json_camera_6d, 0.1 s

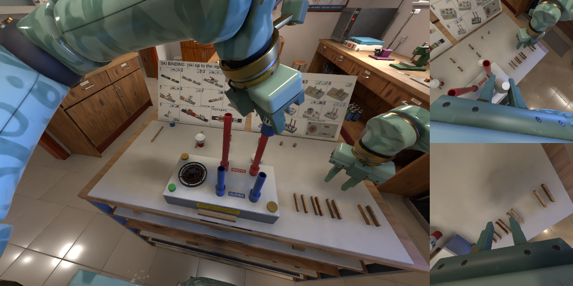R 373 119 438, -2 72 69, 77 45 -46, 34. L 110 -41 275, 50 45 74, 41 64 -65, 27. Base. Camera 494, 0 -72 -70
{"right": {"position": [0.373, 0.119, 0.438], "rotation": [0.643, -0.523, 0.560, 0.766, 0.454, -0.455], "gripper": 0.034}, "left": {"position": [0.110, -0.041, 0.275], "rotation": [0.765, -0.630, -0.133, 0.409, 0.635, -0.655], "gripper": 0.027}, "base": [0.000, 0.000, 0.000]}

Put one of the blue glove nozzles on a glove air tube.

{"right": {"position": [0.373, 0.119, 0.438], "rotation": [0.643, -0.524, 0.559, 0.766, 0.454, -0.455], "gripper": 0.034}, "left": {"position": [0.116, 0.006, 0.282], "rotation": [0.790, -0.589, -0.171, 0.337, 0.650, -0.682], "gripper": 0.000}, "base": [0.000, 0.000, 0.000]}
